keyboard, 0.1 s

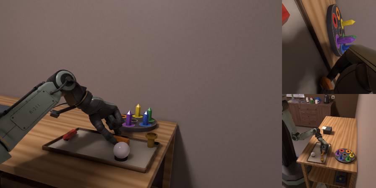R -69 276 683, 59 78 -23, 38 -2 93, 7, tips 19 38 148, 21 76 150, 9 52 82, -13 48 73. Base. Camera 1098, 1 16 99, 100 -7 0

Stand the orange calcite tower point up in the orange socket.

> r6 x7 index 0 1 0 middle 0 0 -2 ring 0 1 -1
